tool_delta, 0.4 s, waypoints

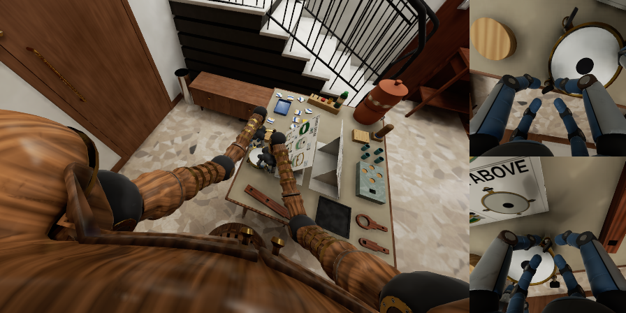R 215 925 474, 0 100 0, -97 0 -22, 46, tips 0 -33 179, 33 0 179, 0 33 179, -32 0 179. L 142 922 654, 0 100 0, 61 0 -79, 46, tips 0 33 179, 33 0 179, 0 -33 179, -32 0 179. Base. Camera 1018, 0 86 50, 100 0 0

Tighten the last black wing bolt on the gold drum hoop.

R500499500500500412501t500499500i500500500m501500500r500500500 L501500502500501438500t500500500i500500500m500500500r500500500 B500500500
